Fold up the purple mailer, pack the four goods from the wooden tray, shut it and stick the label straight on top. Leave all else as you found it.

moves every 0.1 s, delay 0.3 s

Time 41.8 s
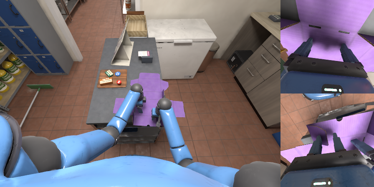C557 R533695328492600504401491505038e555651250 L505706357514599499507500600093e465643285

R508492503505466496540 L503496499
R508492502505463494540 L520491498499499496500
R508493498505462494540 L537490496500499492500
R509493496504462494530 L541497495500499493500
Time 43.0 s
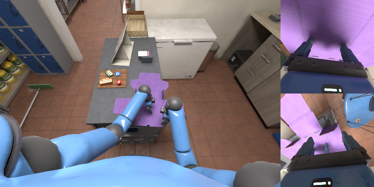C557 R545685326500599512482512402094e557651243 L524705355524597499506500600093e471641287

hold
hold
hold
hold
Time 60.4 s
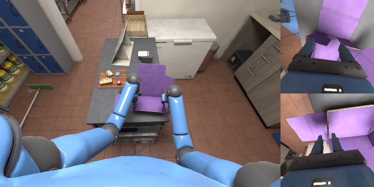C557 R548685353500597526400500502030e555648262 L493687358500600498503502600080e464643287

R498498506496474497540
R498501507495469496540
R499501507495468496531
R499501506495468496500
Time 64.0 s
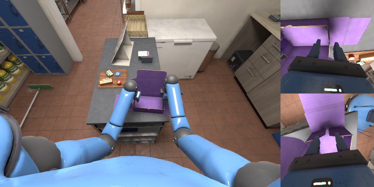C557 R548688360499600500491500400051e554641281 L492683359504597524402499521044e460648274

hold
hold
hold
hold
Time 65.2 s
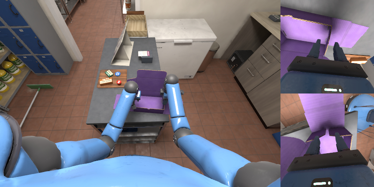C557 R548688360499600500491500400051e554641281 L492683359503597526401500510044e460648274

L501528510
L501533510
L501533510
L501529509
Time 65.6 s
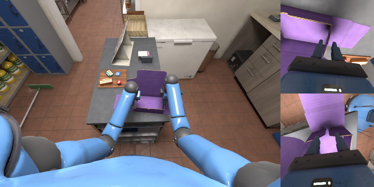C557 R548688360499600500491500400051e554641281 L492691362502597526400500509030e460647275

L501523507500500500470
L501513504
hold
hold
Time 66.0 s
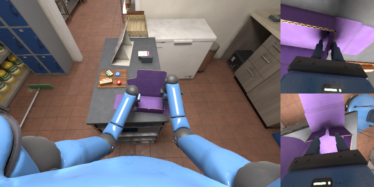C557 R548688360499600500491500400051e554641281 L492703366502597525400500509030e461647277

hold
hold
L500501501
L500502501
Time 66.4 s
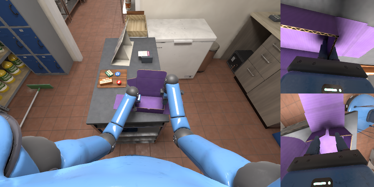C557 R548688360499600500491500400051e554641281 L492704366502597526400500509007e461647277

L500504501
R500505499 L500505501
R500501499 L500506501
R500494500 L500507501
R503487500
R515489499
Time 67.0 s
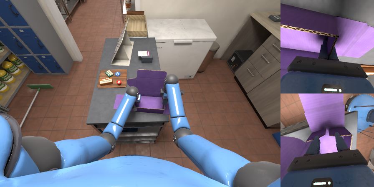C557 R547688359499600500491500400053e554641281 L492704366502597526400500509006e461647277

R528496497
R535500497
R536500497500503500486
R535501497500516499500
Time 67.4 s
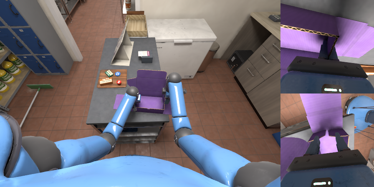C557 R554684358499600500491499400052e556641281 L492704366502597526400500509006e461647277

R534502498499529499500
R534504499499535500500
R535506500499537500500
R534509502499537499500
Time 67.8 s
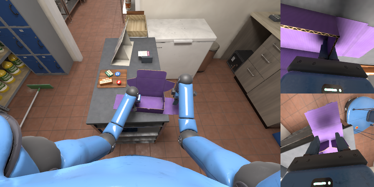C557 R569684356499600500468499405041e561642279 L492704366503597526400500509006e460647277

R533511503500536499500
R532514502500536499500
R530518502500536499500
R524523502500536500500
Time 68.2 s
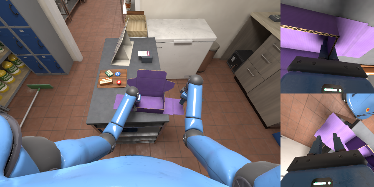C557 R584687356499600499422499437038e567641280 L492704366503597526400500509006e460647277

R518528502500536500500
R511529502499530499500
R505526501499523499500
R501515501500513500500
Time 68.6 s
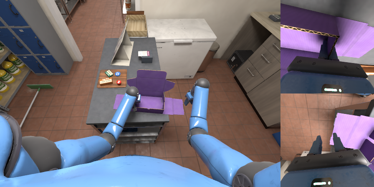C557 R595697356499600500401499488038e571640281 L492704366503597526400500509006e460647277

R500505501
hold
hold
hold
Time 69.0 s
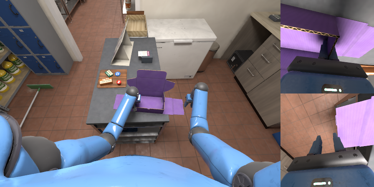C557 R597704356499600499400499510038e572639282 L492704366503597526400500509006e460647277

R500500501500500499500
R501499501
R499505501
R497511501
R496511501501500503500
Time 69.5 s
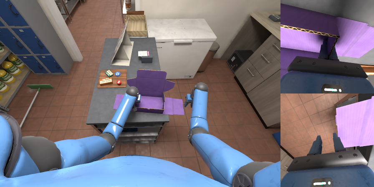C557 R597704356500600500400500509038e571640282 L492704366503597526400500509006e461647277

R496508502501500505500
R494505502
R492502503500500501500
R494500502
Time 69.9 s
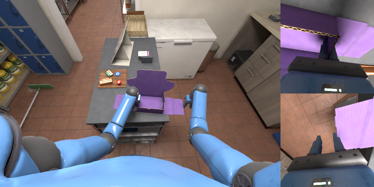C557 R595708356496600500401496509038e572640282 L492704366503597526400500509006e461647277

R496498501
R496496501
R496494501500500499500
R496491501500500497500
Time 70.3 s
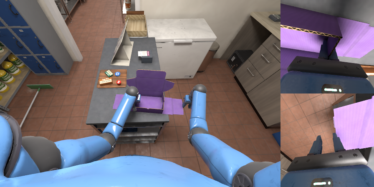C557 R594708356496600501401496510037e571640281 L492704366503597525400501509006e460647277

R495489501499500497500
R495487501500499501500
R494486501500499505500
R492487501500500507500
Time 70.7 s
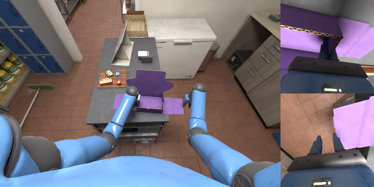C557 R593704356500600500400500510037e569640281 L492704366503597526400501510007e460647277

R489487502500500508500
R487487502500500507500
R484489502500500505500
R481494503500499503500
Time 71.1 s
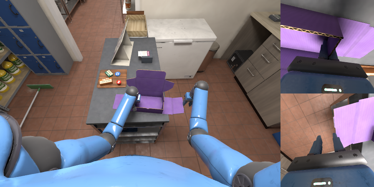C557 R591698357491600501401491510037e570640281 L492704366503597526400501510007e460647277

R480500503
R480512502500500501500 L499506501
R482522502500500501500
R486529502500500503500
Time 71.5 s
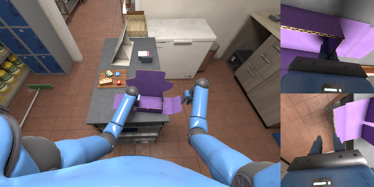C557 R584694358487599501401487509037e569640281 L492704366504597525400501510007e460647278

R490533501500500505500
R492533499499500505500
R493526499
R493513501500500500500
